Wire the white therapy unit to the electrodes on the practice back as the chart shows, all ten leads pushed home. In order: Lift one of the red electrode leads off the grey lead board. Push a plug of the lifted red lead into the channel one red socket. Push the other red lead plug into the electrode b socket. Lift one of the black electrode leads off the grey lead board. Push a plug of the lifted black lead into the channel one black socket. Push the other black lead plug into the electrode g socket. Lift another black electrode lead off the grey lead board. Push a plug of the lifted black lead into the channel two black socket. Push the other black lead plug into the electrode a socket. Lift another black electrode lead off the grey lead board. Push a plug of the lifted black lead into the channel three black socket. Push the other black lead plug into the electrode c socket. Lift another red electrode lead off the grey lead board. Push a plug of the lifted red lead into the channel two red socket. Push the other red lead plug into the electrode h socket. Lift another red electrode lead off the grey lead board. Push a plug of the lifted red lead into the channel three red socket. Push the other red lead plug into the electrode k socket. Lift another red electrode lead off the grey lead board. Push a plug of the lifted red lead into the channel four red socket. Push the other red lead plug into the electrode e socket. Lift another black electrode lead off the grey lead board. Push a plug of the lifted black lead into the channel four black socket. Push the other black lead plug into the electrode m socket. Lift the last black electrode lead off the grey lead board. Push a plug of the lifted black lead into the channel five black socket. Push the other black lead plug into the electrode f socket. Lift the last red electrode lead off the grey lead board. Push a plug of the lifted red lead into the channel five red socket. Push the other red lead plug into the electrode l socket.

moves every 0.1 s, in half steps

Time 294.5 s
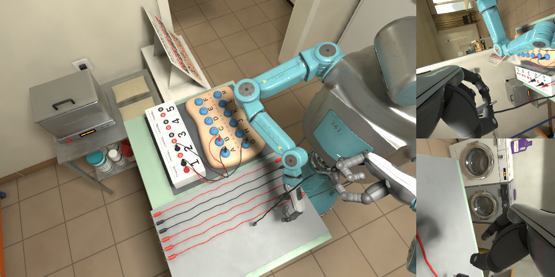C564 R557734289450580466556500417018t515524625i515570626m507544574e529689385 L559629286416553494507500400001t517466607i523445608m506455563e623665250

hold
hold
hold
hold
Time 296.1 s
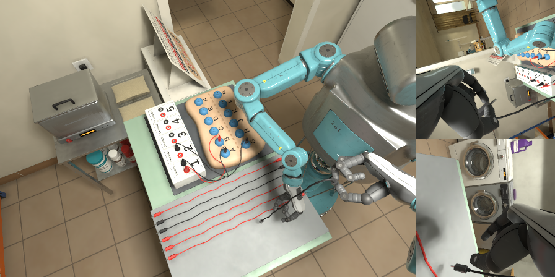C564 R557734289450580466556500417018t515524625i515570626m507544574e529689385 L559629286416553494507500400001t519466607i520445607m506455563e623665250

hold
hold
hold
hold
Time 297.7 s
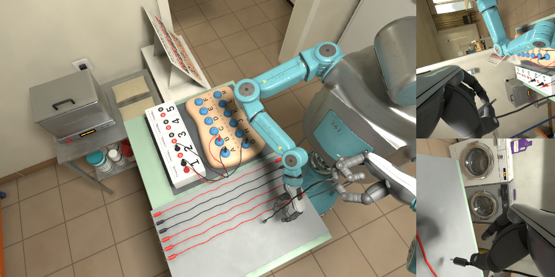C564 R557734289450580466556500417018t515524625i515570626m507544574e529689385 L559629286416553494507500400001t519466607i520445607m506455563e623665250

hold
hold
hold
hold
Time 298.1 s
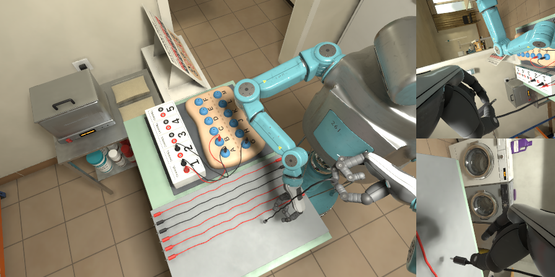C564 R557734289450580466556500417018t515524625i515570626m507544574e529689385 L559629286416553494507500400001t519466607i520445607m506455563e623665250

hold
hold
hold
hold
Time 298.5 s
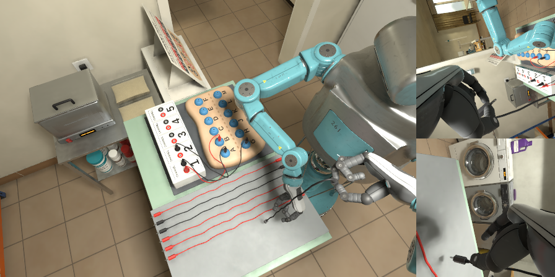C564 R557734289450580466556500417018t515524625i515570626m507544574e529689385 L559629286416553494507500400001t519466607i520445607m506455563e623665250

hold
hold
hold
hold
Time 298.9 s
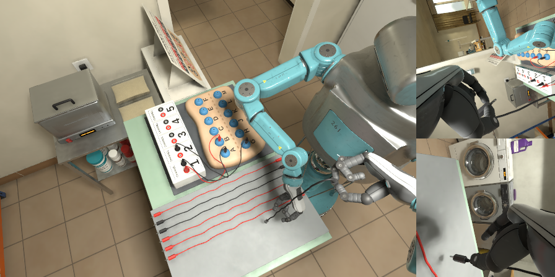C564 R557734289450580466556500417018t515524625i515570626m507544574e529689385 L559629286416553494507500400001t519466607i520445607m506455563e623665250

hold
hold
hold
hold
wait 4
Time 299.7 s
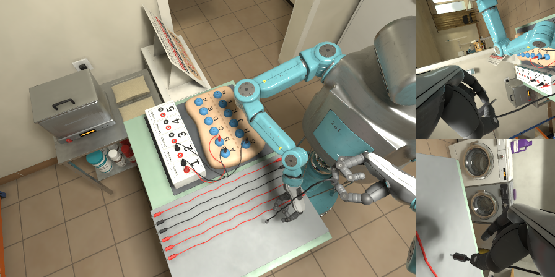C564 R557734289450580466556500417018t515524625i515570626m507544574e529689385 L559629286416553494507500400001t519466607i520445607m506455563e623665250

hold
hold
hold
R485504499502494499500
R470510498501490497500
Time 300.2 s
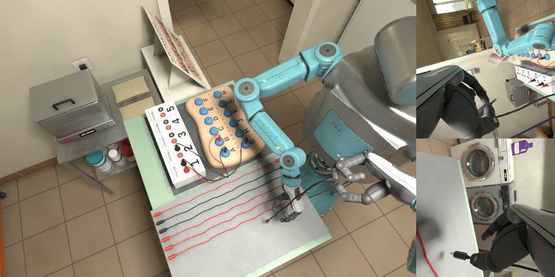C564 R554735288451580465558500418018t515524625i515570626m507544574e529688386 L559629286416553494507500400001t519466607i520445607m506455563e623665250

R468520494501490497500
R474532492499494498500
R482538489 Lt500491496i501510493
R485538488
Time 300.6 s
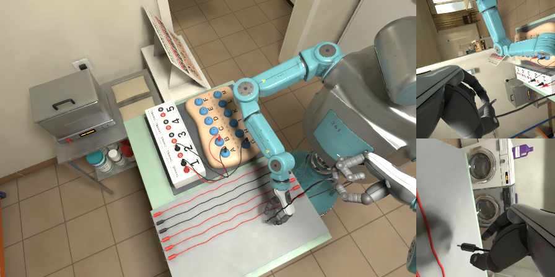C564 R550742286454581463561499421018t515524625i515570626m507544574e528690388 L559629286416553494507500400001t519466607i520445608m506455563e623665250

R489534491
R489528493
R494516496
hold
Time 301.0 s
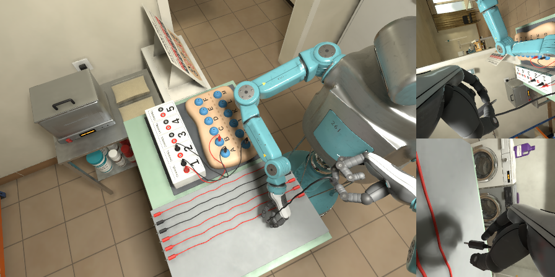C564 R548746285453581464561499421018t515524625i515570626m507544574e529693387 L559629286416553494507500400001t519466607i521445608m506455563e623665250

hold
hold
hold
hold
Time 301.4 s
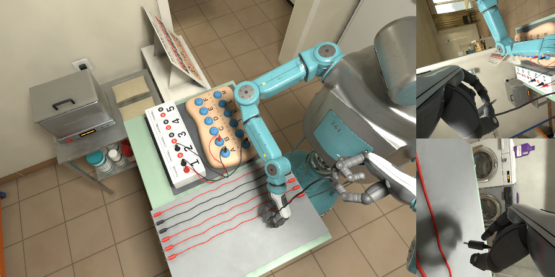C564 R548746285453581463561499421018t515524625i515570626m507544574e529693387 L559629286416553494507500400001t519466607i521445608m506455563e623665250

R503502501500506500500t500506500i500493500
R504502501500512500500e503508497
Rt500506500i500493500
Rt500505500i501493500
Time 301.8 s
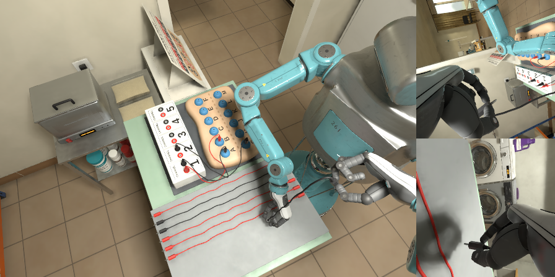C564 R548747285452581466557499418008t515530625i515563626m507544574e530694386 L559629286416553494507500400001t519466607i521445608m506455563e623665250

Rt500505500i501493500
Rt500505500
Rt500505500
Rt500506498i501492497m500500499
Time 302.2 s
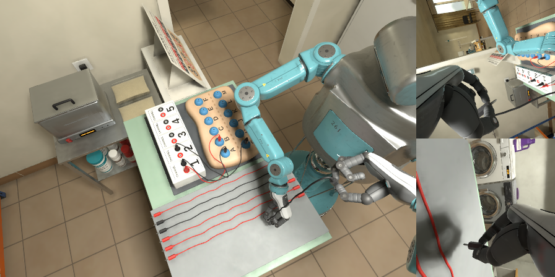C564 R548747285452581466557499418002t515534625i516558626m507544574e530694386 L559629286416553494507500400001t519466607i521445608m506455563e623665250

Rt501511496i502486495m500500497
Ri502487495
Rt501510497i502490497m500500497
R501498502t501514495i502486495m500500497 Lt502489495i500511492
